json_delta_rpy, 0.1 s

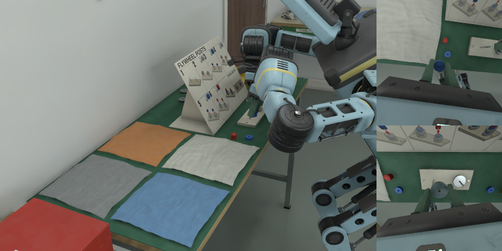R 450 -83 99, 1 -2 -100, -8 -100 2, 41. L 443 125 134, 27 -13 -95, -42 -91 0, 25. Base. Camera 466 1365 721, 14 -88 -46, -99 -14 -4

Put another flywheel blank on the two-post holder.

{"right": {"position": {"x": 1.0, "y": 4.9, "z": 0.1}, "rotation": {"roll": 0.2, "pitch": 0.1, "yaw": 0.1}, "grip": 0.32}, "left": {"grip": 0.18}}
